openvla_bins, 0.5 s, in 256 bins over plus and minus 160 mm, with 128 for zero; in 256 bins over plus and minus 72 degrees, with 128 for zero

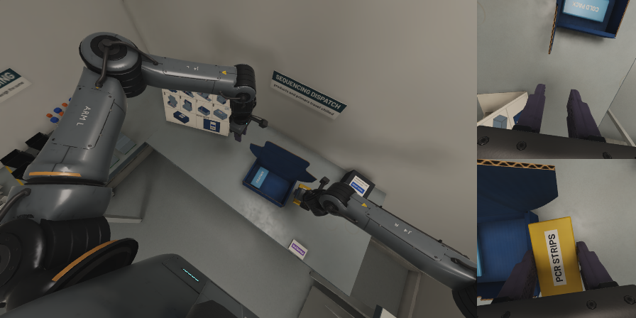R 296 168 732, 15 11 98, 89 42 -18, 55. L 9 -105 707, 0 39 92, -51 79 -33, 32. Base. Camera 1664, 0 -39 -92

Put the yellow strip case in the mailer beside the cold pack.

65 94 154 128 131 134 142 128 128 128 128 128 128 88 128 128 128
